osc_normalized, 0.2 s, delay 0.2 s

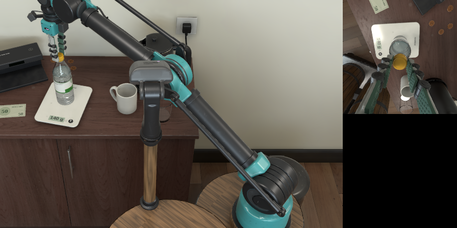R 140 833 256, 0 -1 -100, 97 26 0, 30. Camera -731 -391 1516, 54 43 -73, 66 -75 4

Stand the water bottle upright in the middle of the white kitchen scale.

[0.000, -0.001, -0.004, 0.005, -0.004, 0.000, -0.04]
